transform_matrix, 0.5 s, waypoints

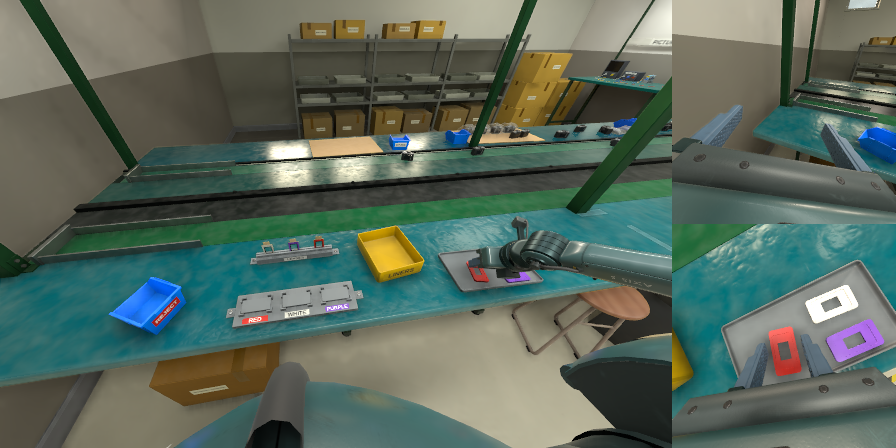R 443 -497 39, 52 -14 -84, -27 -96 -1, 47. L 167 659 240, 93 35 -9, 33 -93 -19, 110. Base. Head -10 40. Camera 113 -15 533, 75 -14 -64, -18 -98 0
right matrix: 0.810 -0.273 0.519 0.443 -0.233 -0.962 -0.142 -0.497 0.538 -0.006 -0.843 0.039; gripper: 0.047
left matrix: 0.144 0.327 0.934 0.167 -0.147 -0.926 0.347 0.659 0.979 -0.187 -0.085 0.240; gripper: 0.110
base: 0.000 0.000 0.000
head: -0.181 0.699

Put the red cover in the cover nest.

right matrix: 0.817 -0.266 0.511 0.443 -0.229 -0.964 -0.135 -0.494 0.529 -0.007 -0.849 0.021
